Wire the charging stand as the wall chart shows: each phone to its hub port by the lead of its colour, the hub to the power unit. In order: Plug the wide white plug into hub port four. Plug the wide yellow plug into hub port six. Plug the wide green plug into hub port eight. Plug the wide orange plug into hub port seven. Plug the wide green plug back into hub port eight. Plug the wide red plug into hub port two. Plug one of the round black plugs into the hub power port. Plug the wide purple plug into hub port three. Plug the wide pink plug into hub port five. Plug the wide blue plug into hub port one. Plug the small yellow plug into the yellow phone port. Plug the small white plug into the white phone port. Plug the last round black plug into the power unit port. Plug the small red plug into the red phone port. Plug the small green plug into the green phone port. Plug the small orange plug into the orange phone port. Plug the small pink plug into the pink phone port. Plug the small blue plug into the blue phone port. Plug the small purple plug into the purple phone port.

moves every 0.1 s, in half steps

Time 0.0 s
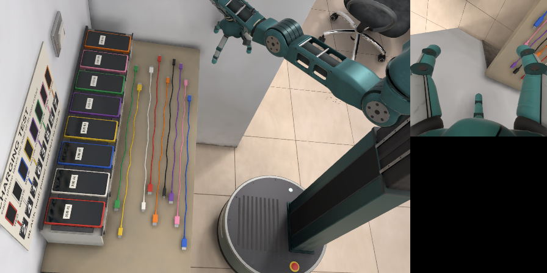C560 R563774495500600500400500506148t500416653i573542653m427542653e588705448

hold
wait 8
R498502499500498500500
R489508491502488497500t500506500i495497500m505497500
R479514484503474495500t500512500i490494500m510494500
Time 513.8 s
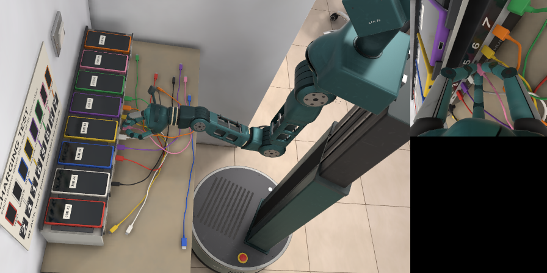C560 R482792413423564501564577498012t500488653i513508653m486508654e601782404

Ri485491492m516491492
Ri484491492
Rm517490491
Ri483490492
Rt500501499i489494494m511493494
Rt500501500i489494495m511494495
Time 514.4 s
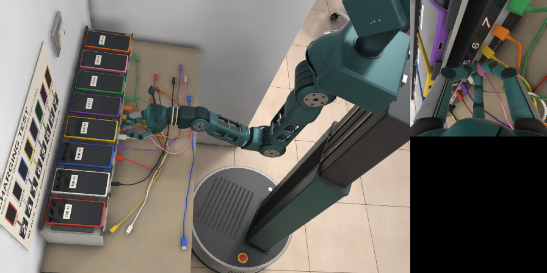C560 R482792413423564501564577498012t500488652i513508654m486508654e601782404

Rm512493495
R493500500499500502500i488493495
Rm513492494
R494502501i487492494m514492493
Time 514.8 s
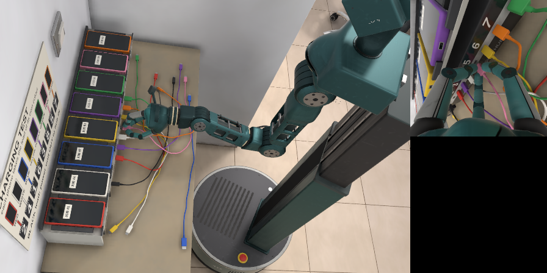C560 R482792412423564501563577497012t500489653i514508654m486508654e601782404

R497502501i486492493
R500502500i485492493m515491493
R502502501i485491492m516491492
R504502500i484491492
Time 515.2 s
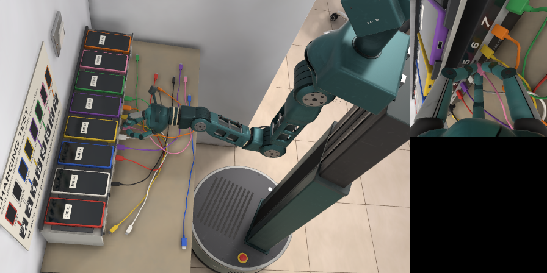C560 R482792413423563501563577497012t500489653i514508654m487508654e602782403

R504500500m517490491
R506500499i483490491m517490490
Ri482490490m518490490
R503500499m518490489
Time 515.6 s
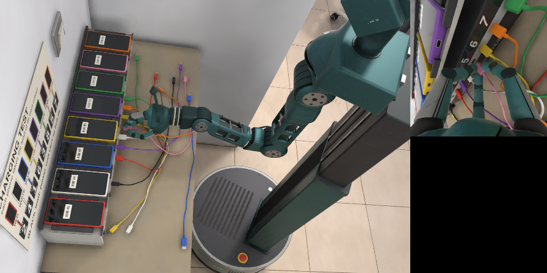C560 R483792412422563501563577497012t500489653i514508654m487508654e603782403

Ri481489489m519489489
Rm519489489
Ri480488488m519489488
Rm520488488
Ri479488487m520488487
Ri478487487
R500498500501500506500i478487486m521488486
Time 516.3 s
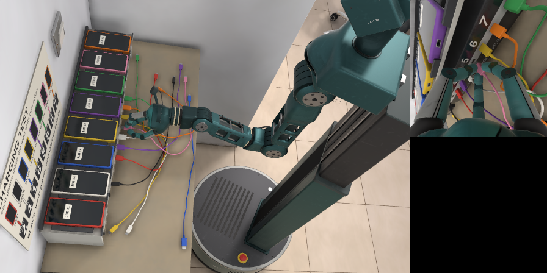C560 R483792413422563501563578497011t500489653i514508654m487507654e603782403

R502496501501500510500i477487485m522488486
R502498501m522487485
R497500501501500503500i476486484
hold
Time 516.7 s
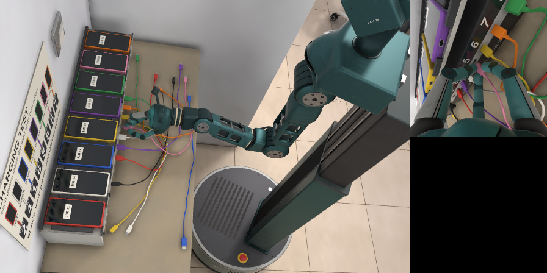C560 R483792413420559501559580498011t500489653i513508654m487507654e604782403

R494500498i475486483m523487484
R493500500m524486484
R493500500i475485482m524486483
Ri474485482m525486483
